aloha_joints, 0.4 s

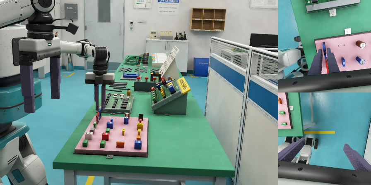R joints 111 66 -83 117 -69 110 -126, 360 -301 1061, 0 0 -100, 0 -100 0, 128. L joints 65 73 -69 133 83 -93 -22, 325 285 870, 0 0 -100, 99 15 0, 15. Torso joints 332. Base. Camera 753 -1013 1280, -18 96 -24, 98 19 3
[1.138, 1.267, -1.207, 2.321, 1.446, -1.621, -0.392, 0.12, 1.943, 1.159, -1.441, 2.033, -1.210, 1.917, -2.193, 1.00, 0.332, 0.000, 0.000, 0.000]

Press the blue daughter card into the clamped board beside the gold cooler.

[1.121, 1.268, -1.217, 2.320, 1.424, -1.603, -0.394, 0.12, 1.944, 1.159, -1.441, 2.033, -1.210, 1.917, -2.193, 1.00, 0.332, 0.000, 0.000, 0.000]
